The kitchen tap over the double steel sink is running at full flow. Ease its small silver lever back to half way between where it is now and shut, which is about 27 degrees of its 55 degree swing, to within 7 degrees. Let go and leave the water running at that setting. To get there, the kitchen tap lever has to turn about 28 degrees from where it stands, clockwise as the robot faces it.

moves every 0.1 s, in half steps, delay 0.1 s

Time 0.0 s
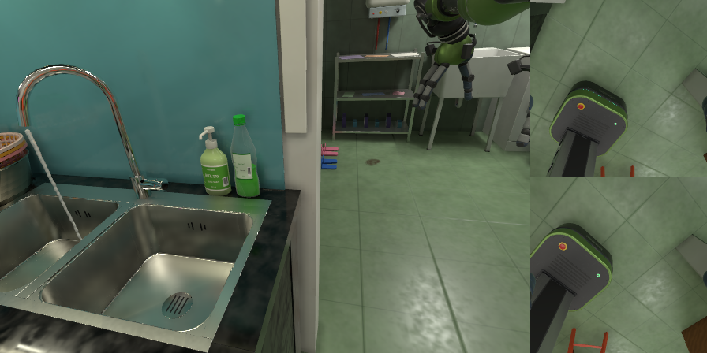C528 R635558391499600502581500558126t500425646i512574647m488574647e668493316 L614553441500600501597499523126t500575645i512426647m488426647e584487351

R501498496 L501498496
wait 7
R501498498
hold
hold
hold
hold
hold
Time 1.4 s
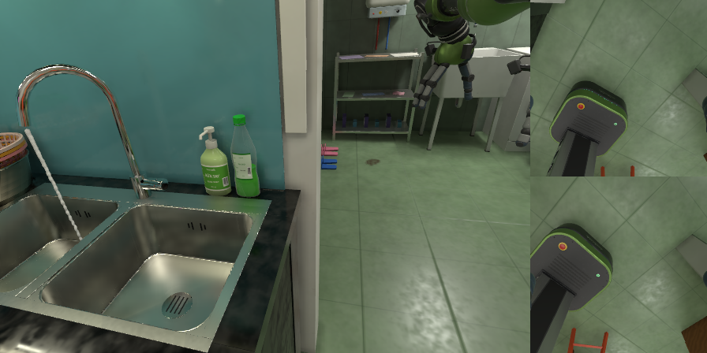C528 R635558391499600502581500558126t500425646i512574647m488574647e668493316 L614553441500600501597499523126t500575645i512426647m488426647e584487351

hold
hold
hold
hold
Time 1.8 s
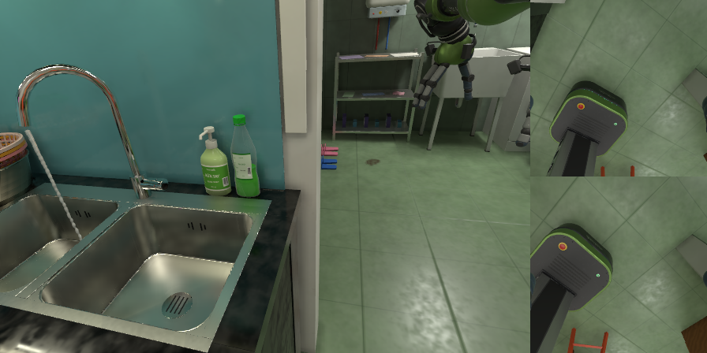C528 R635558391499600502581500558126t500425646i512574647m488574647e668493316 L614553441500600501597499523126t500575645i512426647m488426647e584487351

hold
hold
hold
hold
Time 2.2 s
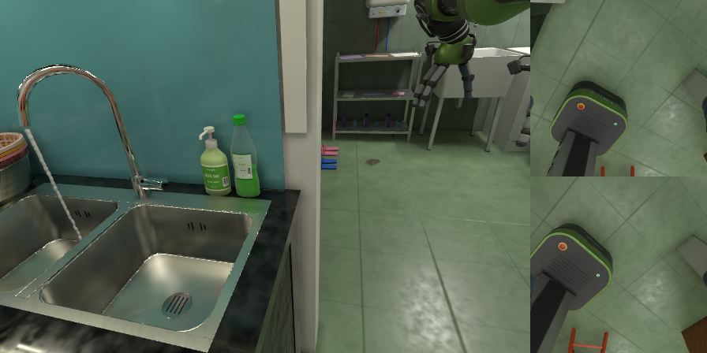C528 R635558391499600502581500558126t500425646i512574647m488574647e668493316 L614553441500600501597499523126t500575645i512426647m488426647e584487351

hold
hold
hold
hold
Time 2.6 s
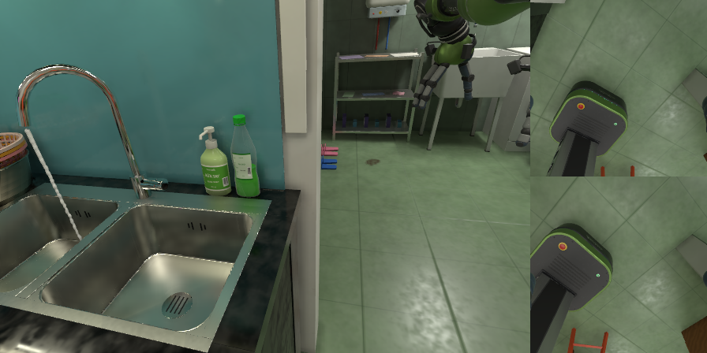C528 R635558391499600502581500558126t500425646i512574647m488574647e668493316 L614553441500600501597499523126t500575645i512426647m488426647e584487351

hold
hold
hold
hold
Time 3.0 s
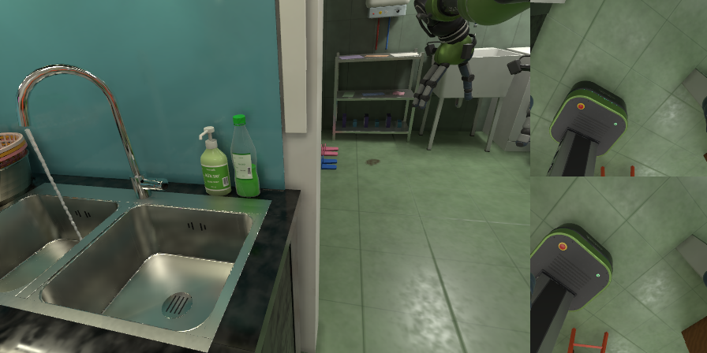C528 R635558391499600502581500558126t500425646i512574647m488574647e668493316 L614553441500600501597499523126t500575645i512426647m488426647e584487351

hold
hold
hold
hold
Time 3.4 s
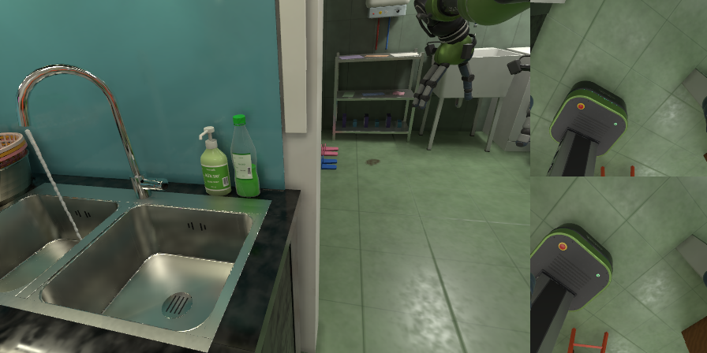C528 R635558391499600502581500558126t500425646i512574647m488574647e668493316 L614553441500600501597499523126t500575645i512426647m488426647e584487351

hold
hold
hold
hold
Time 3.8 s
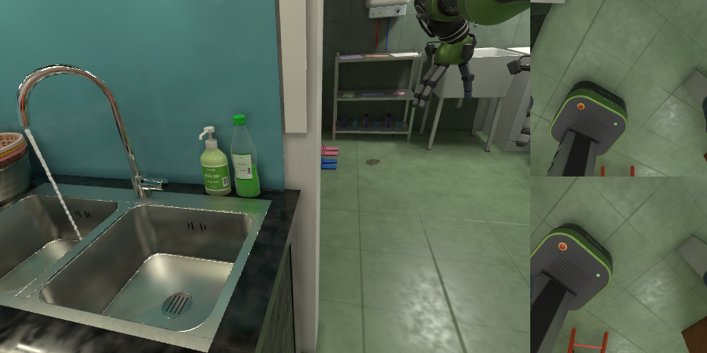C528 R635558391499600502581500558126t500425646i512574647m488574647e668493316 L614553441500600501597499523126t500575645i512426647m488426647e584487351

hold
hold
hold
hold
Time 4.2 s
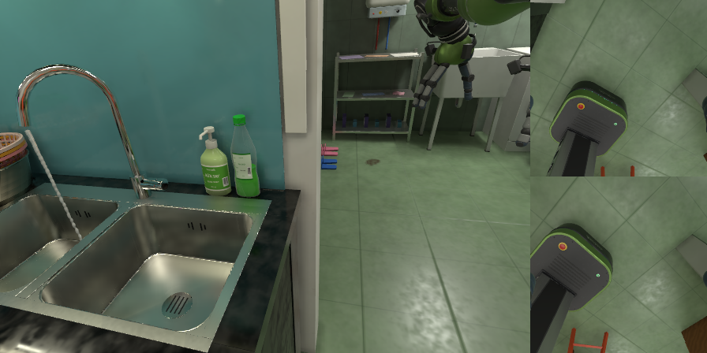C528 R635558391499600502581500558126t500425646i512574647m488574647e668493316 L614553441500600501597499523126t500575645i512426647m488426647e584487351

hold
hold
hold
hold
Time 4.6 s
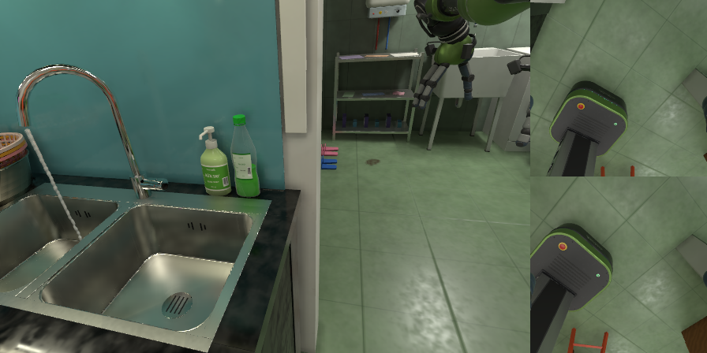C528 R635558391499600502581500558126t500425646i512574647m488574647e668493316 L614553441500600501597499523126t500575645i512426647m488426647e584487351

hold
hold
hold
hold
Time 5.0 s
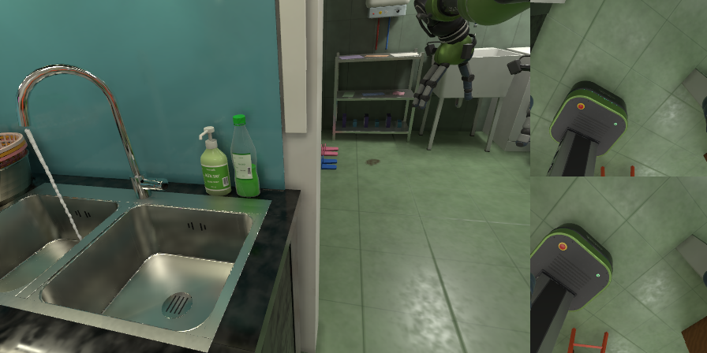C528 R635558391499600502581500558126t500425646i512574647m488574647e668493316 L614553441500600501597499523126t500575645i512426647m488426647e584487351

hold
hold
hold
hold
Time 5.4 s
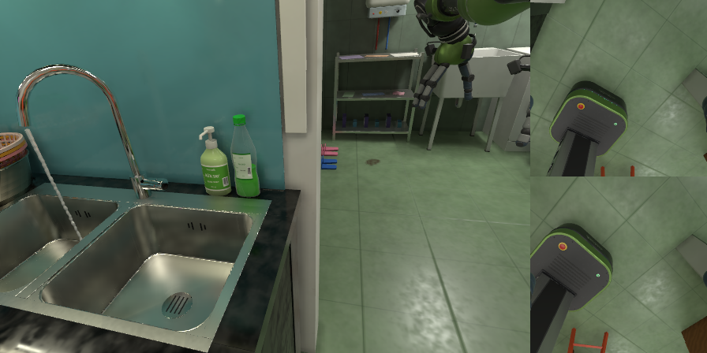C528 R635558391499600502581500558126t500425646i512574647m488574647e668493316 L614553441500600501597499523126t500575645i512426647m488426647e584487351

hold
hold
hold
hold
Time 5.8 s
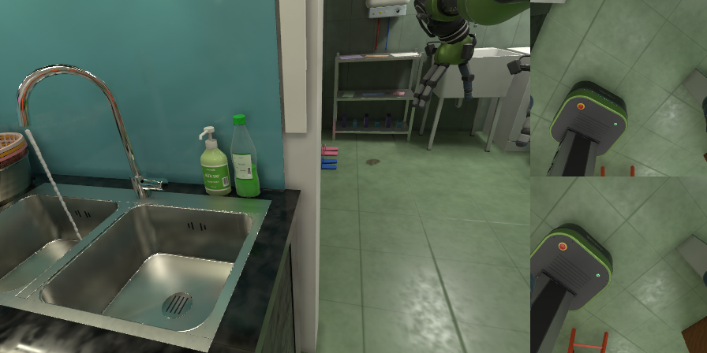C528 R635558391499600502581500558126t500425646i512574647m488574647e668493316 L614553441500600501597499523126t500575645i512426647m488426647e584487351

hold
hold
hold
hold
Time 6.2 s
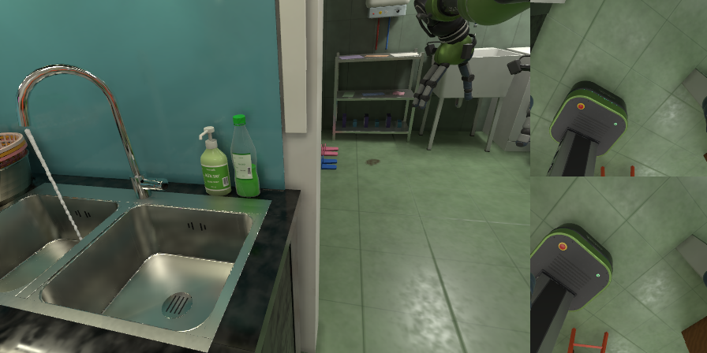C528 R635558391499600502581500558126t500425646i512574647m488574647e668493316 L614553441500600501597499523126t500575645i512426647m488426647e584487351

hold
hold
hold
hold
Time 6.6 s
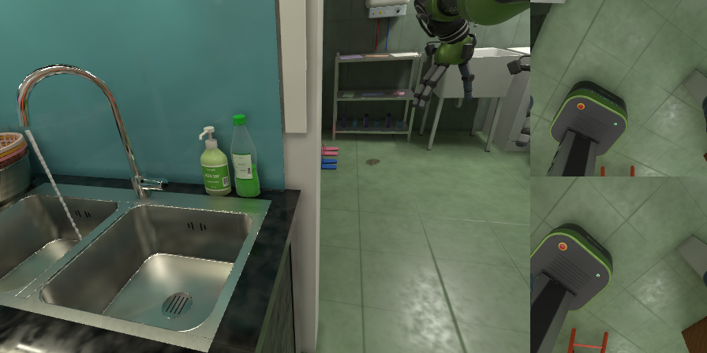C528 R635558391499600502581500558126t500425646i512574647m488574647e668493316 L614553441500600501597499523126t500575645i512426647m488426647e584487351

hold
hold
hold
hold
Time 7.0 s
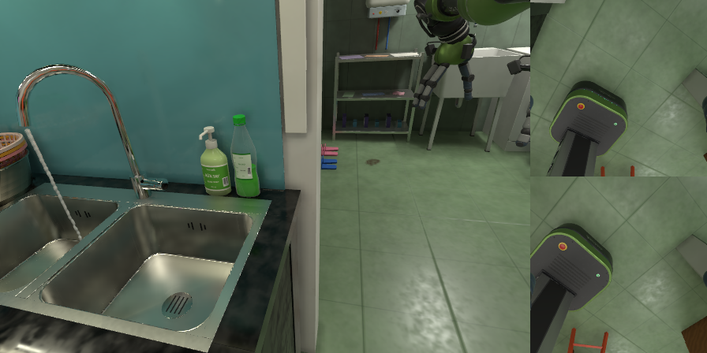C528 R635558391499600502581500558126t500425646i512574647m488574647e668493316 L614553441500600501597499523126t500575645i512426647m488426647e584487351

hold
hold
hold
hold
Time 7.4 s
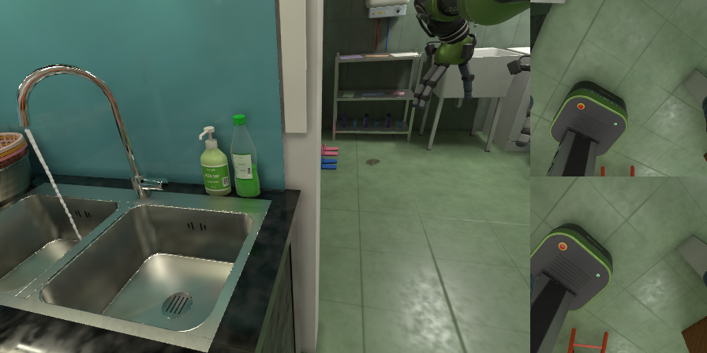C528 R635558391499600502581500558126t500425646i512574647m488574647e668493316 L614553441500600501597499523126t500575645i512426647m488426647e584487351

hold
hold
L484496481503494500500t500497500i500503500m500503500
L466496466503486500500t500489500i500511500m500511500
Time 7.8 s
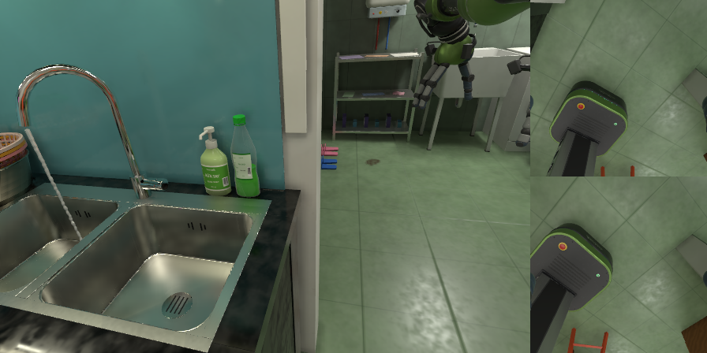C528 R635558391499600502581500558126t500425646i512574647m488574647e668493316 L614553441500600501597499523126t500575645i512426647m488426647e584487351

L441496442506478500500t500488500i500512500m500512500
L422494428508472499500t500489500i500511500m500511500
L408494417508468499500t500489500i500511500m500511500
L400494414508464499500t500489500i500511500m500511500
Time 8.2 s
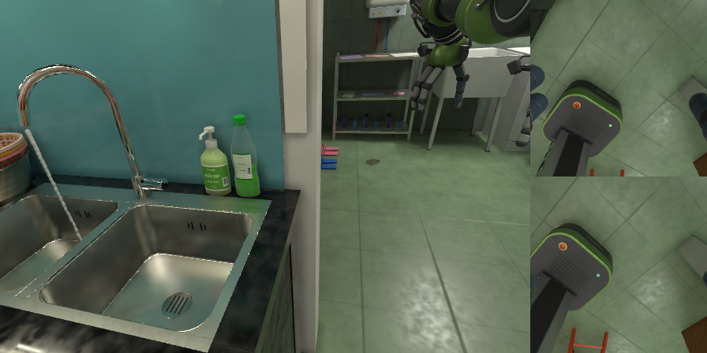C528 R635558392499600502581500558126t500425646i512574647m488574647e668493316 L606553433501600504594498533107t500563646i512438647m488438647e580498338

L397496417508464499500t500489500i500511500m500511500
L396496419508464499500t500489500i500511500m500511500
L393496422508464499500t500494500i500504500m500504500
L390496425508464499500t500493500i500506500m500506500
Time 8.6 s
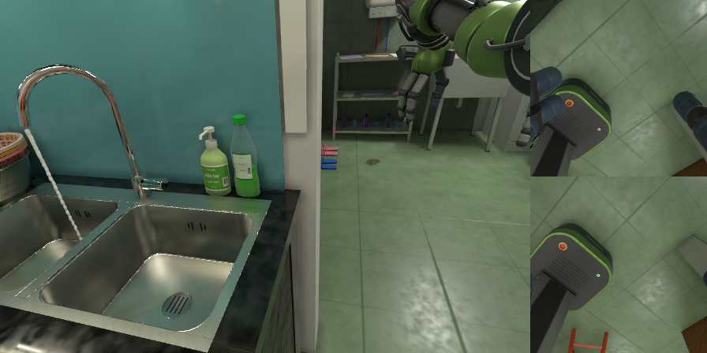C528 R635558391499600502581500558126t500425646i512574647m488574647e668492316 L585552418500599510584494554078t500548646i512453647m488453647e573510314

L388496428508462499500t500498500i500503500m500503500
L387496430508462499500t500496500i500504500m500504500
L385498434510464501500t500490499i500507500m500507500
L383498437510464501500t500498500i500502500m500502500
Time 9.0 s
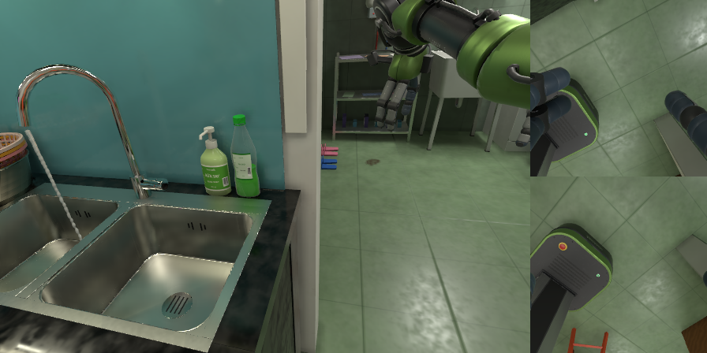C528 R635558391499600502581500558126t500425646i512574647m488574647e668492316 L566551406499599516569490572070t500544646i512457647m488457647e571513299

L381498443510464501500t500493499i500506499m500506499
L379498447508464499500t500504500i500499500m500499500
L378500452507464501500t500503500
L377500456507462501500
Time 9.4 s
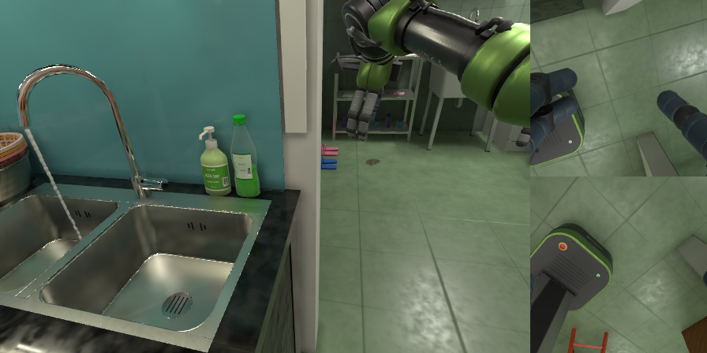C528 R635558391499600502581500558126t500425646i512574647m488574647e668492316 L547551397496598520554485583060t500539645i512461646m488461646e571514292

L376500460510462501500
L374498466510462501500
L371500469510464501500
L370500476510464501500
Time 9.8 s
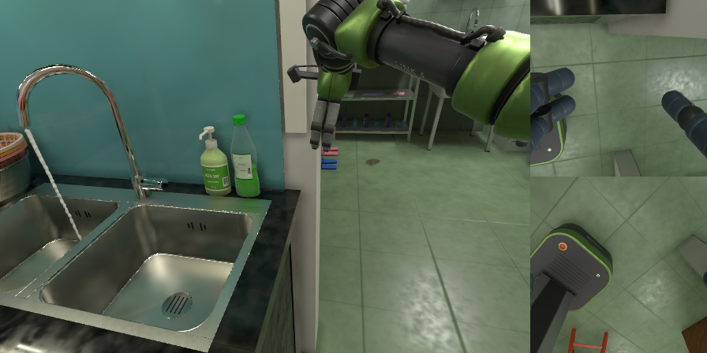C528 R635558391499600502581500558126t500425646i512574647m488574647e668492316 L525552390492597524534480592066t500542646i512459647m488459647e571514289

L371502482508464499500
L370502486507462501500
L369500491509462502500
L370500495510462501500
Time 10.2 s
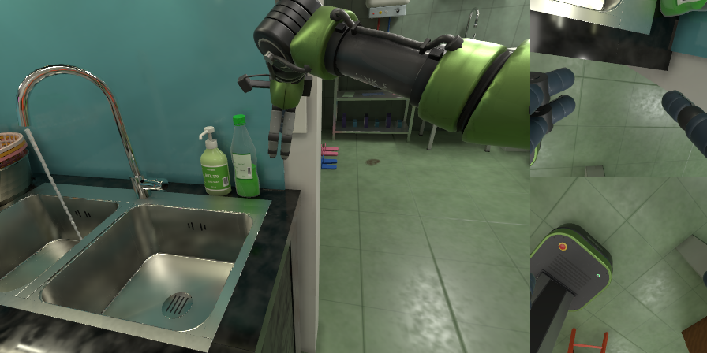C528 R635558391499600502581500558126t500425646i512574647m488574647e668492316 L502552387487595527514475596066t500542646i512459647m488459647e566514293

L371502500510464501500
L371502506510464501500
L372502512510464501500
L371502516510462501500
